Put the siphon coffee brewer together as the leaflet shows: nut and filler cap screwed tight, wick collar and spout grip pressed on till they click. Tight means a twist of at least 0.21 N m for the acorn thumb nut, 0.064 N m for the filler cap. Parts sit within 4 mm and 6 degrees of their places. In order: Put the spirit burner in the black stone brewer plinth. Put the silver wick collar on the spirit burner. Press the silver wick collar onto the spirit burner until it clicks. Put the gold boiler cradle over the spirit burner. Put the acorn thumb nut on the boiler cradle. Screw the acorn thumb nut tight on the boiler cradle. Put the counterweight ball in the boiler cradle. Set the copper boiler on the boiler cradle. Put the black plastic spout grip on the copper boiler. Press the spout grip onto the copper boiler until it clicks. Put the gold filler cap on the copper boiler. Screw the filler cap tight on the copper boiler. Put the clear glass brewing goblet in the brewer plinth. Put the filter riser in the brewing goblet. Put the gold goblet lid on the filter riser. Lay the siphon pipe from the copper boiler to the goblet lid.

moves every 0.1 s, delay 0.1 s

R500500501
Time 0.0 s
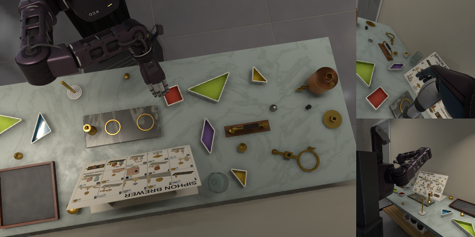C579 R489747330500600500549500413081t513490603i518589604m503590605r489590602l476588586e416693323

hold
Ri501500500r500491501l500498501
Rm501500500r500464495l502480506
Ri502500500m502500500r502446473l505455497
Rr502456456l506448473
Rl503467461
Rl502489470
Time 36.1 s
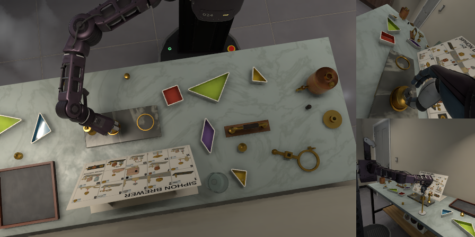C579 R441792299500600500593500464033t512517604i520562605m505562605r492534555l482533549e431740369

hold
R501500500
R501506500
R501511501
R501511501
R501508501
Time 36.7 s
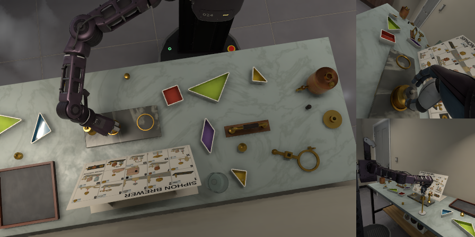C579 R441794299500600500593500464036t512515604i520563605m505564605r492534555l483533550e431741369

R501504501
hold
hold
Rt500505500i500495500m500495500
Rm500490500
Rt500505500i500495500m500496500
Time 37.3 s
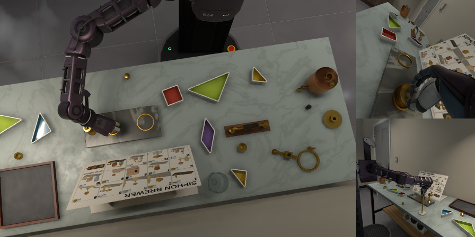C579 R441797299500600500593500464034t512516604i520562605m505563605r492534555l483533550e432742369

Rt500504500i500494500m500495500
Rt500502500i500498500m500499500
Rt501508499i499497499m500495499r500500499l500500499
Rt501514496i499495498m500493497r500500497l500500498
Rt501516496i499494498m499492497
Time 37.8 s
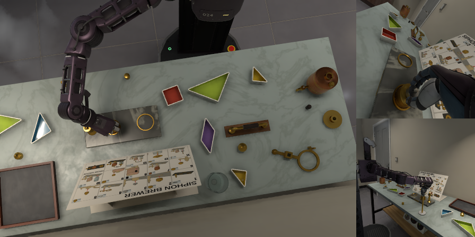C579 R441797299500600500593500464025t512520605i520556605m505558605r492534555l482533550e432742369

Rt501516495i499492498m499490497l501500498
R501498500r500500498l501500498
R501497500r500500498
R501496501r500500498l500500498
R501496501
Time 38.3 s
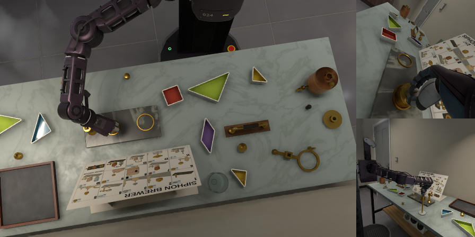C579 R441796299500600500593500464022t513521604i520555605m505556605r492533552l483533546e432742368

Rr500500498l500500498
hold
hold
R501493501r500501498l500501499
R501488501
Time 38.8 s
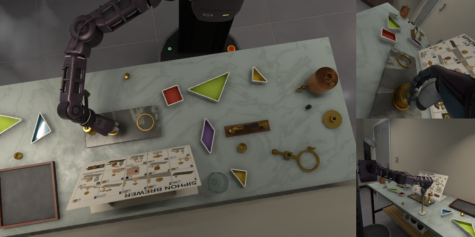C579 R441796299500600500593500464022t513521604i520555605m505556605r492533549l482533544e432742369

R501490501
R502495501
hold
Rt500516496r499501499l500501499
hold
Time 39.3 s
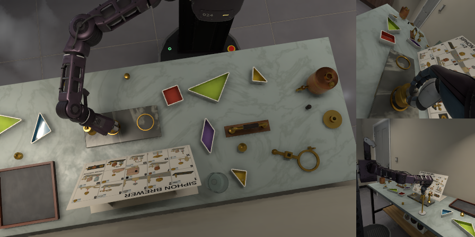C579 R441793299500600500593500464022t513521604i520555605m505556605r492534548l482534543e431741369

R501501501
R501504501
R501506501
R501506501
R501505501
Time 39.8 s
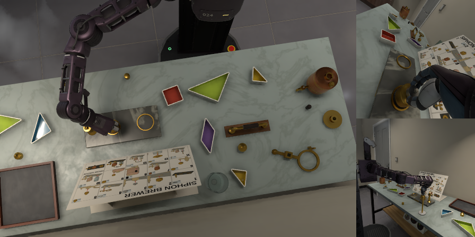C579 R441794299500600500593500464022t512521604i520555605m505556605r491535547l482535543e431741369

R501504501
hold
hold
hold
R501499501t500508498i500497499m500495498r500501500
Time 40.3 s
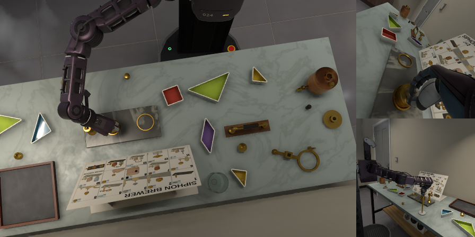C579 R441796299500600500593500464022t512521604i520555605m505556605r491535547l482535543e432742369

Rt501500500i500499500m500499500r500500499
Rt500498500i500502500m500502500r500499500
Rt500496500i500504500m500504500r500499500
Rt500495500i500507500m500507500r500500501l500500501
Rr500501504l500499502
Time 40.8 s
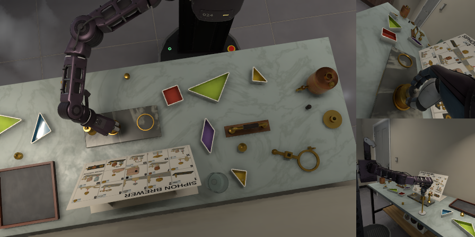C579 R441796299500600500593500464029t512518604i520558605m505559606r491534547l482535542e432742369

Rt500498500m500503500r500499504l500498505
Rr500499503l500499503
R501496500r500499505
R501489499l501500501
R500487500t500512500i500489500m501488499r500500504l501499504
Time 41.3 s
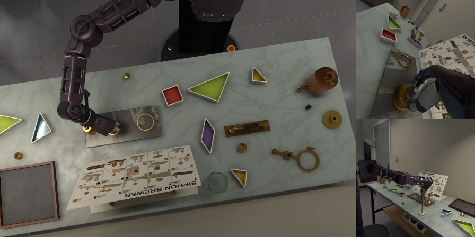C579 R441795299500600500593500464036t512515604i520563605m505564606r492533553l481533546e432742369

Rt501512498i499495499m500494498r500500501l501500503
Rt501504500i500497500m500496500r500500501l500500502
R502499500t500503500i500495500m500496500l500500501
Ri500497501m500497501
Ri500495500m500495500
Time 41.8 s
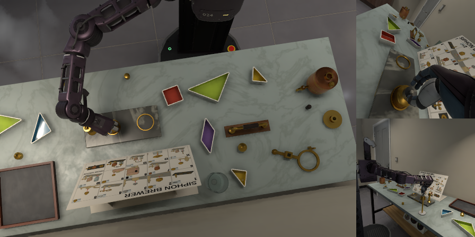C579 R441793299500600500593500464019t513524604i520555605m505555605r492533556l482533550e431741369

Rt501507499i499496499m500496499
Rt503525490i498486495m499488494r500500498l500500498
R501502501t501507498i499496499m500496499r500500499l500500499
R501505501t499494502i501503501m500503502r500501500l501500500
R501508500t498488503i501507502m501506503r500500501l500500501
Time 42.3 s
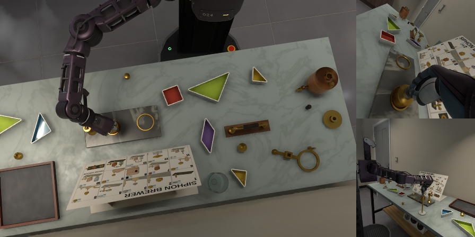C579 R441793299500600500593500464000t514535602i519547604m505546603r492533555l482533549e431741369

R501509499t498490503m501506503l500500501
R500509500t500497501m501504502
R500511500t500501500m501505502
R500512500m501506503
Rt501503499i500505502m500507503
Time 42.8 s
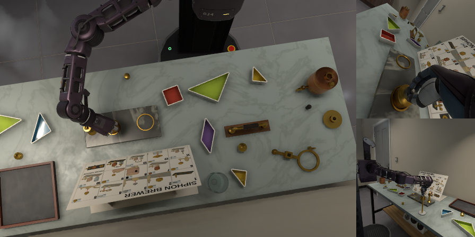C579 R442794299501600499593498464011t512525605i520549604m505548603r492534556l482533550e432742368

Ri501506503m500508504
Ri501507503
Rt501502500m501509504
R499513500i501508503m501509504
R500514500i501509503m501510504
R500515500t500501500i501509503
Ri501510503
Ri501511503m500509504
Rt500499500i502511503
Rt500499500i502512503
R500513499
R500508499i502513503
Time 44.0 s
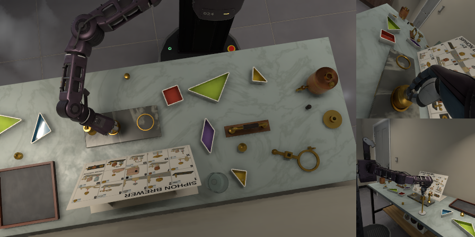C579 R442794299502600498593498464010t513527604i519549605m505552605r492533556l482533550e432742368

R500503499
R501498499i503513502
R501496500t500489500i500511498m500520502
R501496500t500488500i499504498m500520500
R501497501i498501498m500506498
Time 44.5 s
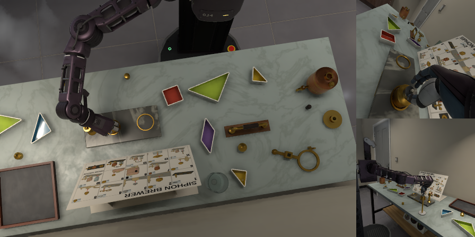C579 R441793299501600500593499464030t513522605i521565607m505565608r492533556l482533550e431742369

Ri499498499m500496498
Rm500492498
hold
hold
hold
R501504501
